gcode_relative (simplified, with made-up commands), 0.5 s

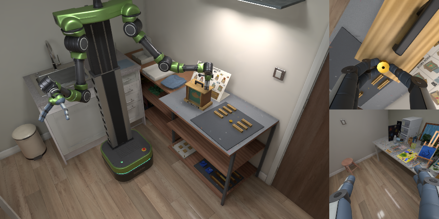R 472 -557 499, 71 -50 -50, -57 -82 0, 126, tips 0 -75 146, 12 74 147, -12 74 147. L 504 641 210, 0 -1 -100, -59 81 -1, 19, tips 0 18 146, 12 -18 147, -12 -17 147. Base. Camera 1652 -628 1331, -64 45 -63, 60 80 -4

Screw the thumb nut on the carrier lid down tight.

T1 G91 G1 X0.0 Y0.4 Z0.2
T2 G91 G1 X1.4 Y0.7 Z0.0 A0.2 B0.1 C-55.7 S1.0
T2 M100 (thumb) 0.0 -11.4 -7.2
T2 M100 (index) 0.0 9.4 -3.1
T2 M100 (middle) 0.0 10.1 -3.8
